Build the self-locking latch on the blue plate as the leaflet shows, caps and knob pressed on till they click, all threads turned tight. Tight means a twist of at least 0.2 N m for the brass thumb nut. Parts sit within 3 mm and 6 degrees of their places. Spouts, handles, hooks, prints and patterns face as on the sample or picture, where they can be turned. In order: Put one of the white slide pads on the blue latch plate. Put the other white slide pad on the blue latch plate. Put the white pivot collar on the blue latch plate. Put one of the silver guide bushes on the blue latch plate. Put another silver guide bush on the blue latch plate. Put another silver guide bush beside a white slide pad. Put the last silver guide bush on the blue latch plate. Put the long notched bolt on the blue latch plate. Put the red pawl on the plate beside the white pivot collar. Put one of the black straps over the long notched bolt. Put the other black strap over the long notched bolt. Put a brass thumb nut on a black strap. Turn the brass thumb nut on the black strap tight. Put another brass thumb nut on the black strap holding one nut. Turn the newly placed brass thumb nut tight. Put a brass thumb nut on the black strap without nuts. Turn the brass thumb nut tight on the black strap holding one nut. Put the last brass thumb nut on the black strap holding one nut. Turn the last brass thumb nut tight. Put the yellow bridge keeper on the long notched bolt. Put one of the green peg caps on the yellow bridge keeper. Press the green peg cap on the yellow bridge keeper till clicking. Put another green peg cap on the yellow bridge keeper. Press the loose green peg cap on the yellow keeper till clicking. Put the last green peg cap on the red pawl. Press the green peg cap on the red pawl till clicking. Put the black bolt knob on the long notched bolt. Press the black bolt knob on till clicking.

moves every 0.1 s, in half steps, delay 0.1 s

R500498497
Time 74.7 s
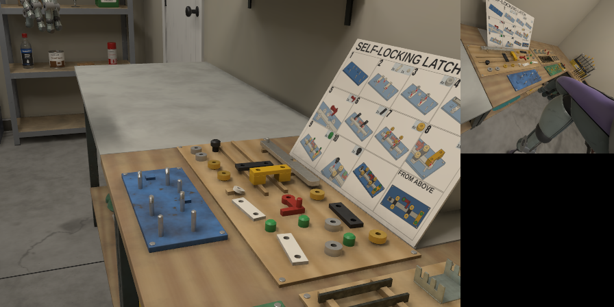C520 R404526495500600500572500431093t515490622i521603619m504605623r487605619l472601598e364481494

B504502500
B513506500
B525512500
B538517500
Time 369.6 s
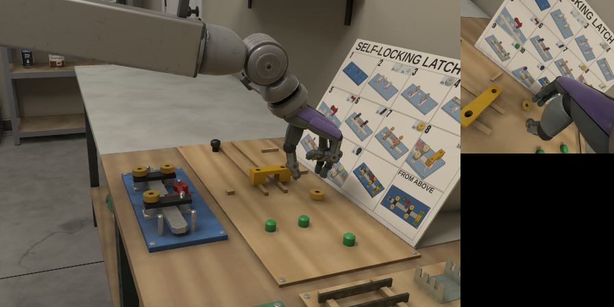C520 R536581442500600500594500535034t515523622i524572623m507572623r492532578l482532570e487526423

hold
hold
hold
R504504504
R512514511
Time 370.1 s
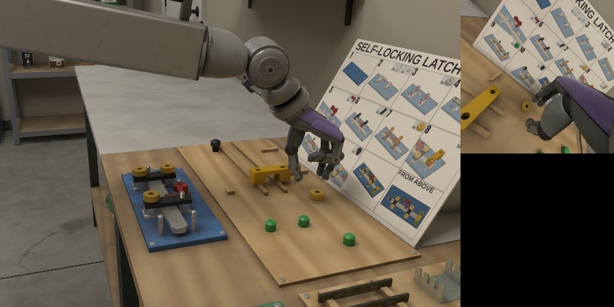C520 R536581442500600500594500535034t515523622i524572623m507572623r492532578l482532570e487526423

R520532516
R520546516
R512546511
R503534506t500502500i500497500m500498500
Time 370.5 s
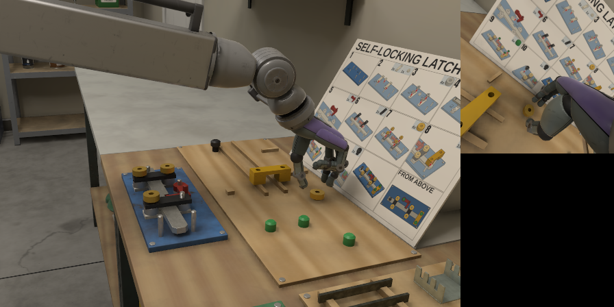C520 R540587445500600500594500535034t515523622i524572623m507572623r492532578l482532570e491532426

R497518500t500505500i500493500m500494500
R499508499t500508500i500493500m500491500
Rt500510500i500493500m500494500
Rt500504500i500494499m500494500
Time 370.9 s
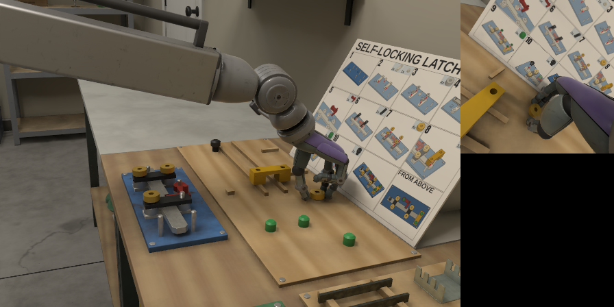C520 R540592446500600500594500535023t515528622i524566623m507566623r492532578l482532570e491536426

Rt501501499i500497499m500498499
Rt501505498i499496499m500496498r500499498l501500499
Rt501511496i499495499m499495497r500499496l501499496
Rt501513496i499494499l502499496
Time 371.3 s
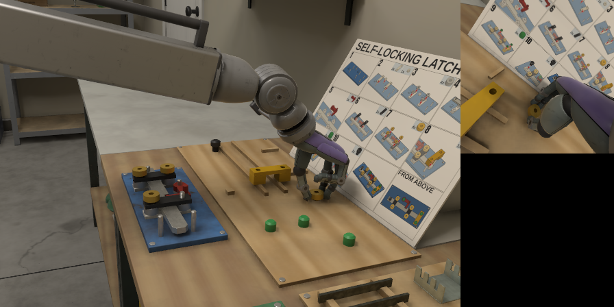C520 R540592446500600500594500535021t515528622i524564623m507564623r492531578l482532570e491536426

Rr500499496l502499496
Ri499493499m500495499r500499496l502500496
Rt501511497r500499496l501499496
R497492500r500499496l501499496
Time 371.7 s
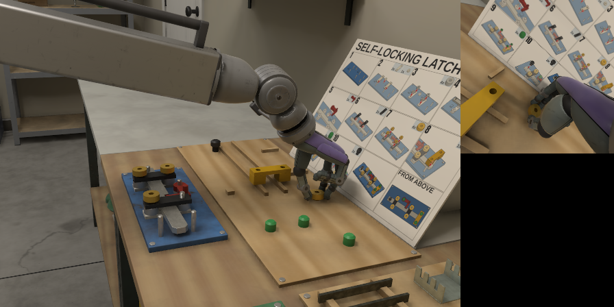C520 R540592446500600500594500535019t515530621i524564623m506564623r492530573l484531564e491536426

R497484500m500495498r500499496l500499496
R496464499r500499496
R494442497500498500500r500499496l500500498
R480432495500492500500r500499496l500501498
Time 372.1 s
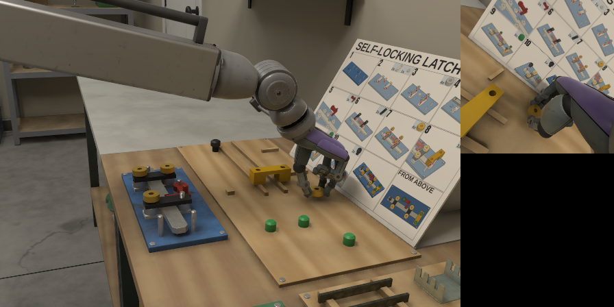C520 R540588446500600500594500535019t514529622i524563623m506563623r492529569l483530560e491531426

R462436488500482500500
R439456483500472500500r500500496l500501499
R427472478500464500500
R420488477500460500500
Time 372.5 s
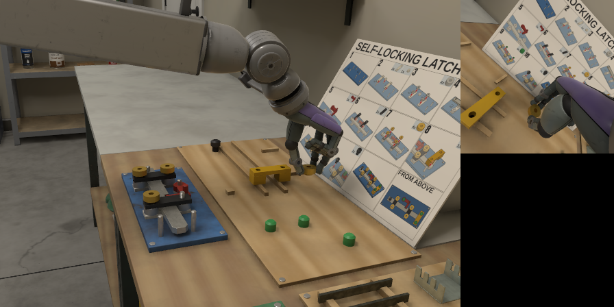C520 R532578444500600500588500547019t514529622i524563623m506563623r492528565l483531557e483523421

R419496475501460501500
R416498475501460501500
R419498475500460503500
R419498475499458501500
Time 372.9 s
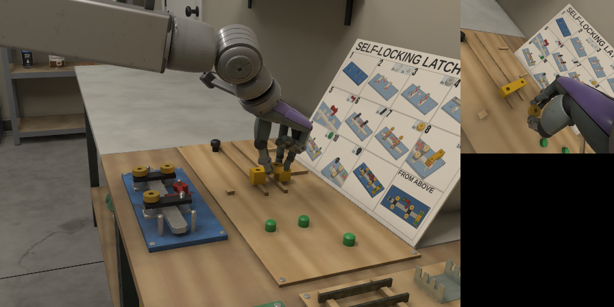C520 R518577440501600500575500566019t514529622i524563623m506563623r492528565l483531557e475522414

R417500477500458500500
R416500475501460501500
R416498475501460501500
R417500477500460503500
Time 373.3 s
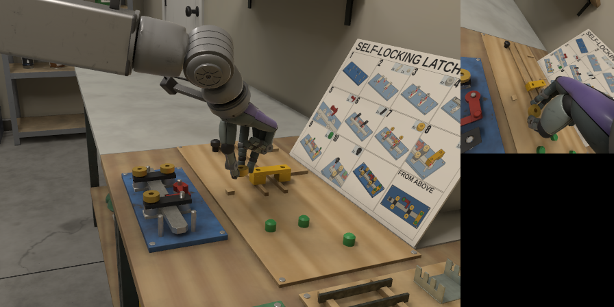C520 R503577435501600500554500584019t514529622i524563623m506563623r492528565l483531557e465522406

R420502477499460501500
R424506475499462501500
R433508480500466503500
R449514484500474503500
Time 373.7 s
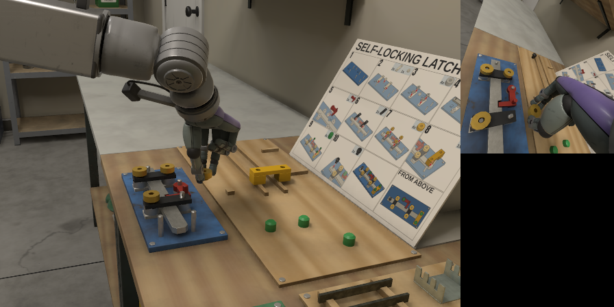C520 R487577431501600500530500595019t514529622i524563623m506563623r492528565l483531557e457522401

R466518490500484503500
R481514493500486500500
R493508496500480500500
R499502499500464500500
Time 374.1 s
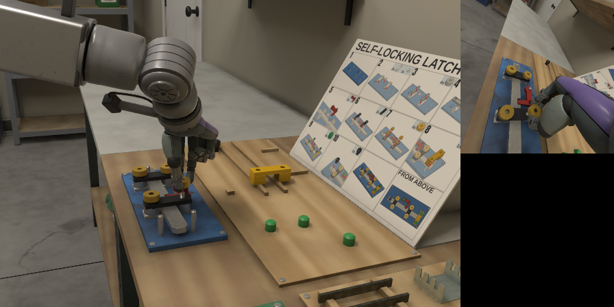C520 R480581429501600500515500599019t514529622i524563623m506563623r492528565l483531557e455525398

R500500500499442501500
R500498500499418501500
R499498499500398500500
R499496499501386501500
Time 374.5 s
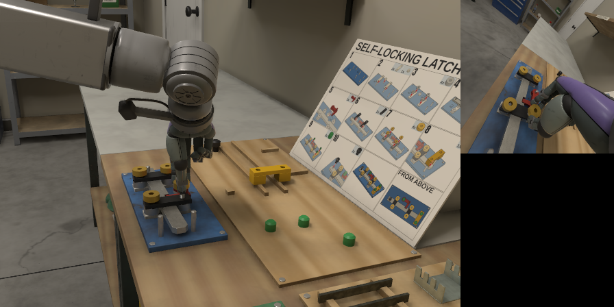C520 R480581429500600500473501596019t514529622i524563623m506563623r492528565l483531557e468526401

R499496499499382501500
R500496500499388501500
R500498500499402501500
R500498500499422501500
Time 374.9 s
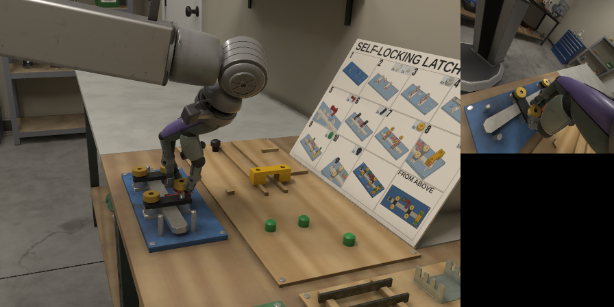C520 R480581429501600500419501559019t514529622i524563623m506563623r492528565l483531557e479526411

R499498501499446501500
R497498500499468501500
hold
hold
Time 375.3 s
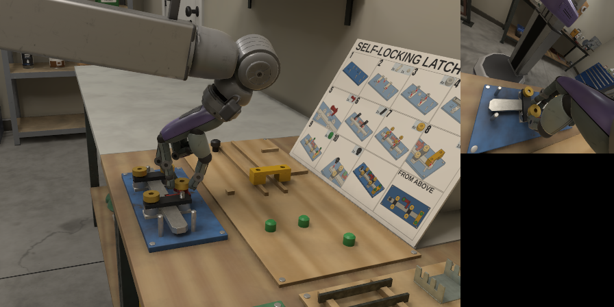C520 R480581429500600500402500522019t514529622i524563623m506563623r492528565l483531557e483526421

hold
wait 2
R499502499
R499504499
R499508499t502512496m500496499r499501498l501500500
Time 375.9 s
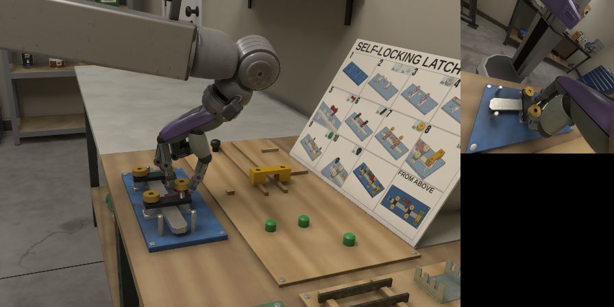C520 R480582429500600500402500520019t514529622i524563623m506563623r492528565l483531557e483527421

R499508499
R499508499
R499508499
hold
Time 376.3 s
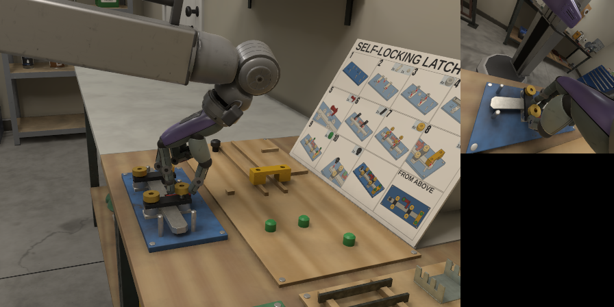C520 R480584429500600500402500520019t514529622i524563623m506564623r492529564l483531556e484528421

hold
hold
R499500499501510499500
R499500499501524499500
R497500500500548500500
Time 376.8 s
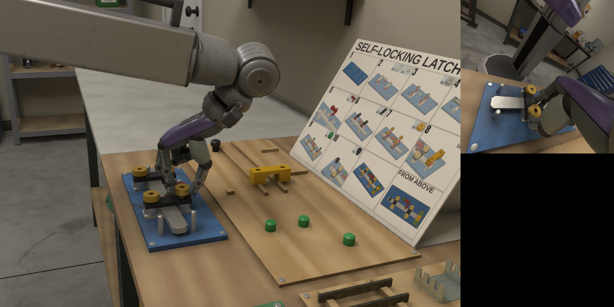C520 R480584429500600500402500522019t514529621i524563623m506563623r492529564l483531556e484528421

R497500500500570500500
R497500500500592500500
R499498499500606500500
R499498499500616500500t504512497i498494499
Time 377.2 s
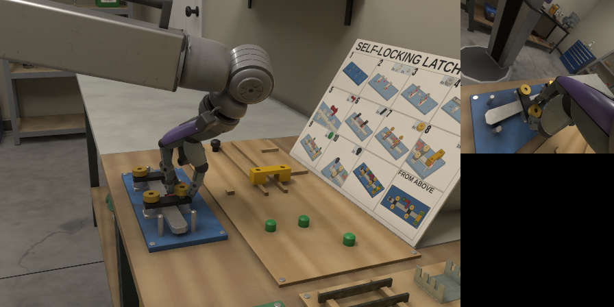C520 R480584429500600499426500567019t513529621i524563623m506563623r492529564l483531556e477528407

R497498500501616499500
R497498500500618497500
R497500497500616497500
R497500497500618497500
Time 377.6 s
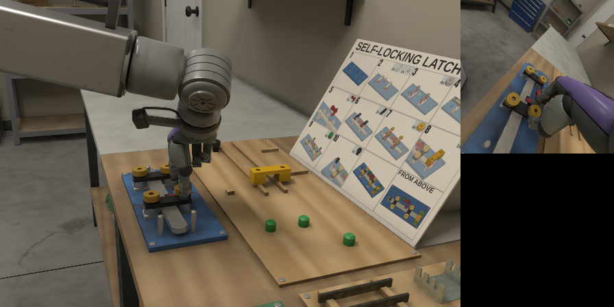C520 R480584429499600499484501599019t514529622i523563623m506563623r492529564l483531556e464528400

R497498497501620499500
R497498500500618497500
R497500500500616497500
R496500499500610497500
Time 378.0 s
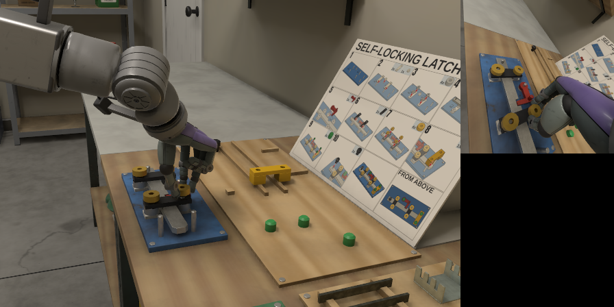C520 R480584429499600499566501575019t514530622i523564623m506564623r492529564l483531556e438527404

R497498500500602497500
R497498500499598499500
R497498500499598499500
R497500500499600499500
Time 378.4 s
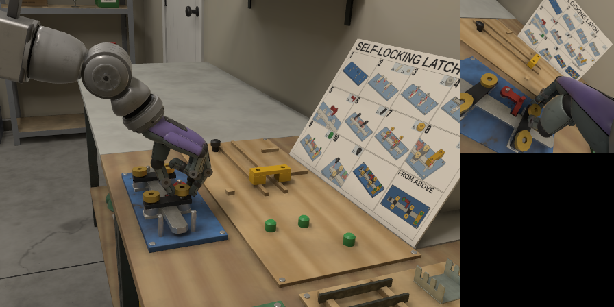C520 R480584429499600500597501524019t514530622i523564623m506564623r492529564l483531556e431526413

R499500499499606499500
R499498499497612500500
R499498499497618500500
R499498499497620500500
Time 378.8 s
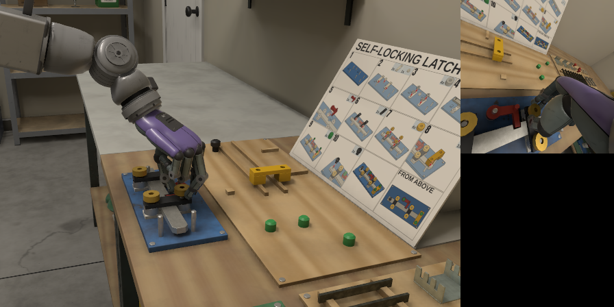C520 R480584429499600501585501447019t515530622i523565623m506564623r492529564l483531556e433527432

R499498499497618500500
R499498499497616500500
R499498499499616501500
R499498499499616501500
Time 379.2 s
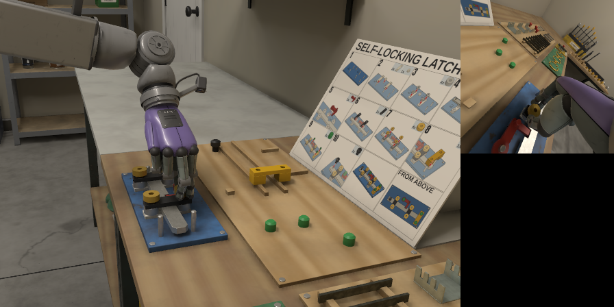C520 R480584429501600501522500402019t516530622i523564623m506564623r492529564l483531556e450528445

R499498499500616503500t501511496i499492498
R499498499500612503500
R500498497500600503500
R500498497499584501500t500508498i499495499m500498499r500500499
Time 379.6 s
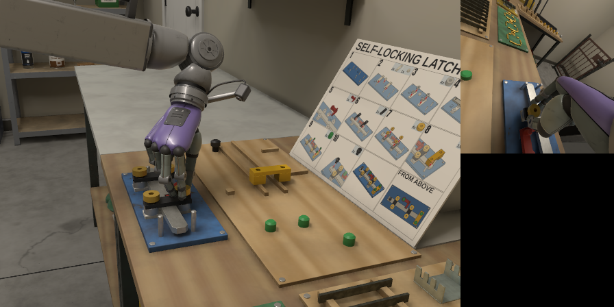C520 R480584429501600500448501414019t515529622i524564623m506563623r492529564l483531556e470528444

R499498499500558500500t501502500i500499500m500499500r500500499l500500501
R499498499500536500500t501500500i500501500m500501500r499500500l499500500
R499498499501518501500t502500500i500501500r499500500l501500500
Rt501500500i500502500m500501500r500500499l501500500
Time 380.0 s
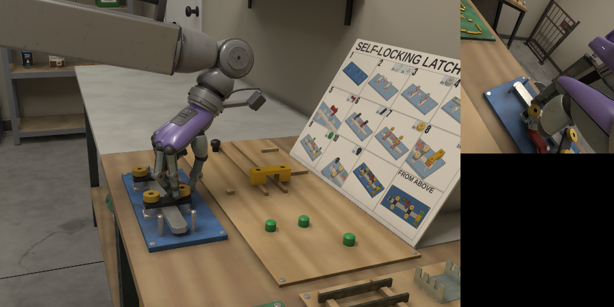C520 R480584429500600500422500437021t514528622i524564623m506564623r492529564l482531557e475528441

Rt501499500m500502500r501500500l501500500
Rt501497500i500504500m500504500
Rt502496500i500504500m500504500
R499498499
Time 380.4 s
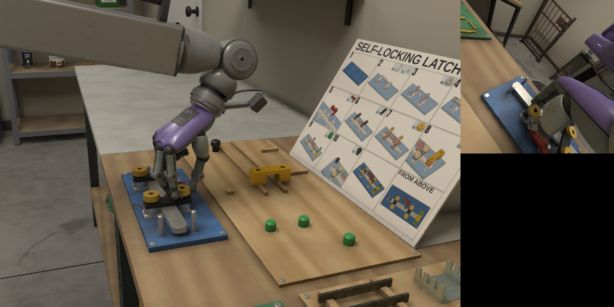C520 R480584429500600500420500440026t515526622i524567623m506567623r493529564l483531556e477529440

R499498499500492500500t500499500i500502500m500502500r499501504l500500506
R499498499500482500500t499501500r499501506l500500505
R499498499501462499500l500501510
R497498500501438499500r500500506l500500505
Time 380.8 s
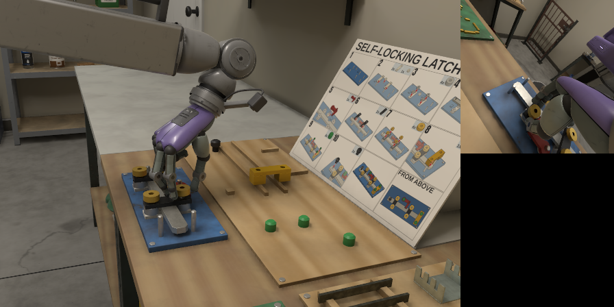C520 R480584429500600500423500436031t516524622i524570623m506569623r492529568l483531560e476529441

R497498500500414500500r500500506l500500506
R499498501499396499500l500500505
R500498500499386499500r500501503
R497496500499380499500
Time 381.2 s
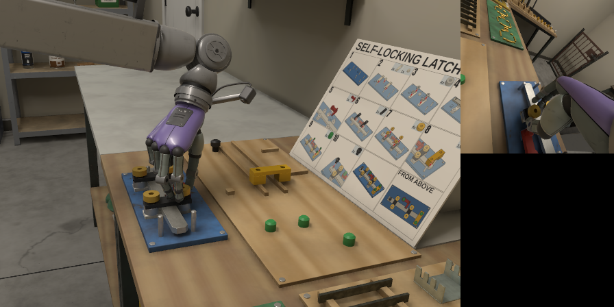C520 R480584429500600501465500406030t515525622i524570623m506570623r492530575l482531567e464528446

R497496500500382500500r499501501l500501502
R497496500501380499500r499501501
R497498500501382499500
R497498500500380497500l500501501
